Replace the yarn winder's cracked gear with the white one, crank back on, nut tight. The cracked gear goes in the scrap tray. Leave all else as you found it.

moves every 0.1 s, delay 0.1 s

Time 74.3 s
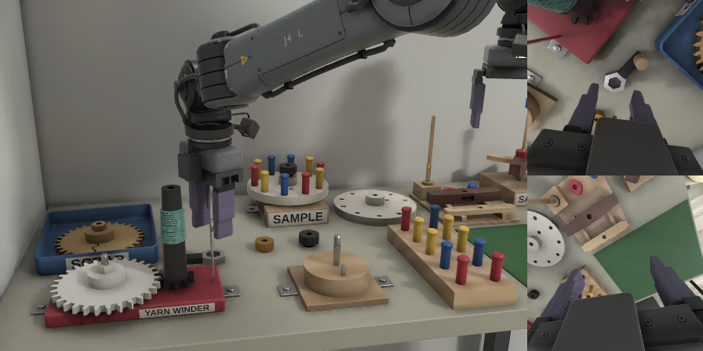C518 R604553482500600500598500482094e646496402 L482584446500600500435500576046e541496386

L500500500
hold
L500501500
L500506500
L500512500500501500500
L501519500
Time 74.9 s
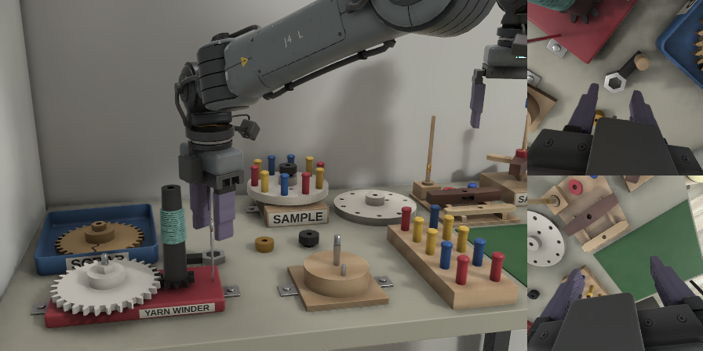C518 R604553482500600500598500482094e646496402 L483585446500600500435500576046e540496386

L501524501
L501521501
L500513500
L500506500
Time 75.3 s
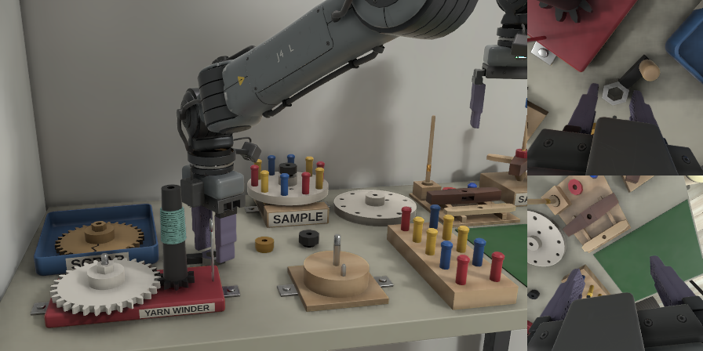C518 R604553482500600500598500482094e646496402 L483594446500600500436500577046e536497388

L500502500
hold
L500499500500501500460
L500499500500501500460
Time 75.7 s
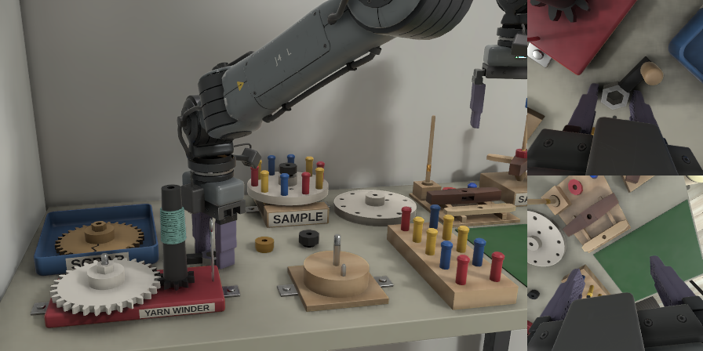C518 R604553482500600500598500482094e646496402 L483596446500600500436500577046e535497388

L500500500500500500460
hold
L500500500500500500460
L500500500500500500490
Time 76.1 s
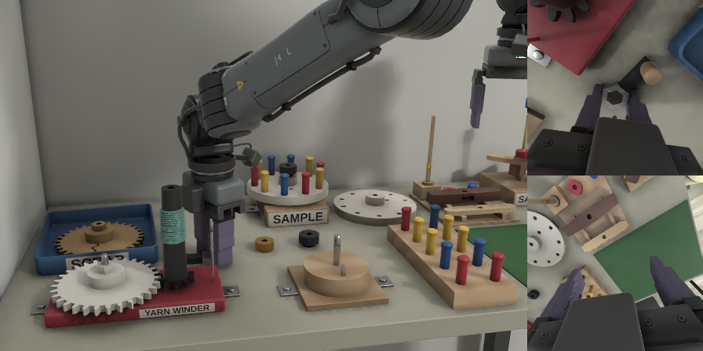C518 R604553482500600500598500482094e646496402 L483596446500600500436500577034e535497388

L500500500500500500490
L500500500500500500490
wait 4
L500493500
L500485500
L500472500
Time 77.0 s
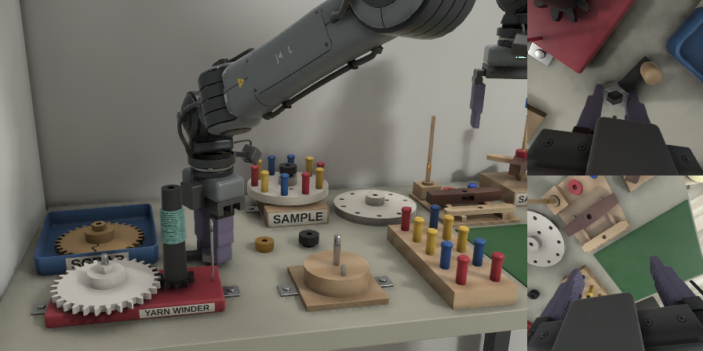C518 R604553482500600500598500482094e646496402 L483594446500600500436500577033e536497388

L498462500e515499497
L491462498e513500504
L481468496e508502513
L469480495e495504520
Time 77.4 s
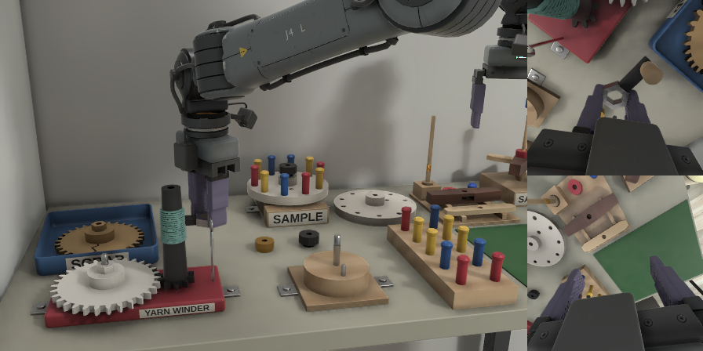C518 R604553482500600500598500482094e646496402 L480578445500600500436500577033e542496387

L458491492e481505522
L452497490e472504520
L452499489500499500500e469502516
L461500481
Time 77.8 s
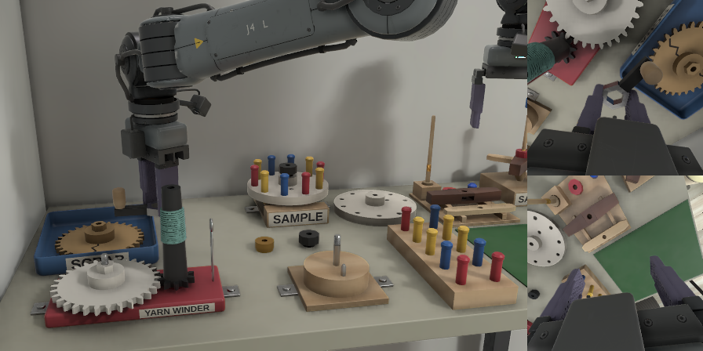C518 R604553482500600500598500482094e646496402 L461575442500600500436500577033e536498396

L471500471
L486501461
L496500455
L501500457
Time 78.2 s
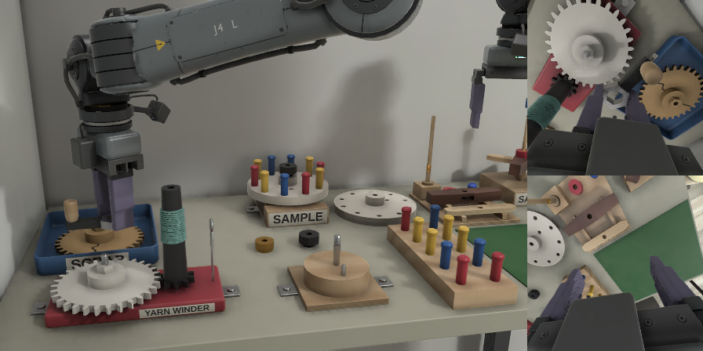C518 R604553482500600500598500482094e646496402 L451575425500600500436500576033e530498396

L501501465
L501504479
L501507491
L500506498
